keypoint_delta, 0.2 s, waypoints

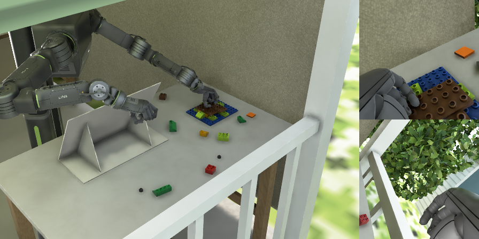R -110 803 1220, 34 94 -1, 94 -34 -1, 15, tips 14 20 91, 14 59 91, 5 37 62, -8 34 55, -17 33 50. L 153 1044 1721, 26 92 -28, -75 1 -67, 14, tips 14 -21 90, 14 -57 92, 6 -37 63, -8 -34 55, -18 -33 50. Base. Camera 1077, 0 55 84, 100 0 0

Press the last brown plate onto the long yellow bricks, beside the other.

R502500499496501502504499502t500500500i500500500m500500499r500500499l499500500 L501498502492500494504500506t498505500i498492502m500500500r500499500l500500500 B500500500
